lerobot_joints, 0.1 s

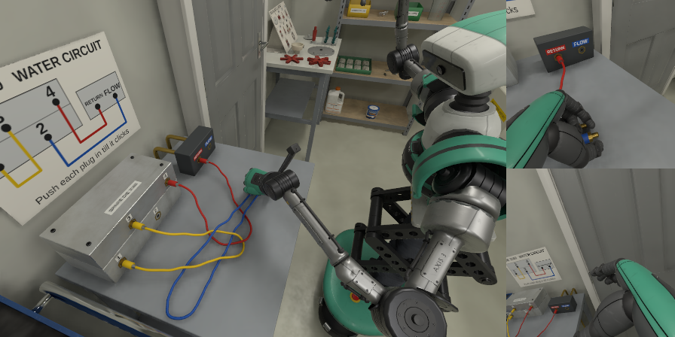R joints 96 65 -18 103 -82 84 -112, 446 -248 471, 24 82 -52, 97 -16 18, 96, tips 15 -12 123, 21 106 124, 4 106 125, -13 107 122, -28 104 102. L joints 35 65 -20 115 79 -58 35, 519 210 27, -6 -51 -86, -99 12 0, 10, tips 15 -29 124, 15 -64 125, 7 -44 74, -10 -40 66, -22 -39 60. Torso joints 190. Base. Camera 325 718 603, 31 -66 -68, -91 -41 -1
{"right_j1.pos": 95.8, "right_j2.pos": 64.6, "right_j3.pos": -17.6, "right_j4.pos": 103.0, "right_j5.pos": -81.9, "right_j6.pos": 84.3, "right_j7.pos": -112.1, "right_grip.pos": 100, "right_thumb_x.pos": 15.0, "right_thumb_y.pos": -12.0, "right_thumb_z.pos": 123.1, "right_index_x.pos": 21.1, "right_index_y.pos": 105.6, "right_index_z.pos": 124.2, "right_middle_x.pos": 4.0, "right_middle_y.pos": 106.2, "right_middle_z.pos": 125.3, "right_ring_x.pos": -12.5, "right_ring_y.pos": 106.7, "right_ring_z.pos": 121.6, "right_little_x.pos": -28.1, "right_little_y.pos": 104.4, "right_little_z.pos": 102.2, "left_j1.pos": 34.7, "left_j2.pos": 65.4, "left_j3.pos": -19.9, "left_j4.pos": 115.3, "left_j5.pos": 79.5, "left_j6.pos": -57.8, "left_j7.pos": 34.5, "left_grip.pos": 11, "left_thumb_x.pos": 15.1, "left_thumb_y.pos": -28.7, "left_thumb_z.pos": 124.2, "left_index_x.pos": 15.3, "left_index_y.pos": -64.5, "left_index_z.pos": 125.3, "left_middle_x.pos": 6.7, "left_middle_y.pos": -43.5, "left_middle_z.pos": 74.4, "left_ring_x.pos": -9.8, "left_ring_y.pos": -39.9, "left_ring_z.pos": 66.3, "left_little_x.pos": -21.5, "left_little_y.pos": -38.9, "left_little_z.pos": 59.8, "t1.pos": 189.7, "forward.pos": 0.0, "left.pos": 0.0, "turn_left.pos": 0.0}

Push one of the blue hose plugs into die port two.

{"right_j1.pos": 95.8, "right_j2.pos": 64.6, "right_j3.pos": -17.6, "right_j4.pos": 103.0, "right_j5.pos": -81.9, "right_j6.pos": 84.3, "right_j7.pos": -112.1, "right_grip.pos": 100, "right_thumb_x.pos": 14.9, "right_thumb_y.pos": -11.9, "right_thumb_z.pos": 123.1, "right_index_x.pos": 21.1, "right_index_y.pos": 105.6, "right_index_z.pos": 124.2, "right_middle_x.pos": 3.9, "right_middle_y.pos": 106.2, "right_middle_z.pos": 125.3, "right_ring_x.pos": -12.6, "right_ring_y.pos": 106.7, "right_ring_z.pos": 121.6, "right_little_x.pos": -28.1, "right_little_y.pos": 104.3, "right_little_z.pos": 102.2, "left_j1.pos": 34.1, "left_j2.pos": 64.8, "left_j3.pos": -20.6, "left_j4.pos": 115.5, "left_j5.pos": 78.2, "left_j6.pos": -56.9, "left_j7.pos": 34.9, "left_grip.pos": 12, "left_thumb_x.pos": 14.8, "left_thumb_y.pos": -27.9, "left_thumb_z.pos": 124.3, "left_index_x.pos": 15.0, "left_index_y.pos": -65.3, "left_index_z.pos": 125.4, "left_middle_x.pos": 6.6, "left_middle_y.pos": -43.5, "left_middle_z.pos": 74.5, "left_ring_x.pos": -9.9, "left_ring_y.pos": -40.0, "left_ring_z.pos": 66.5, "left_little_x.pos": -21.4, "left_little_y.pos": -38.9, "left_little_z.pos": 59.9, "t1.pos": 189.7, "forward.pos": 0.1, "left.pos": 0.0, "turn_left.pos": 0.0}
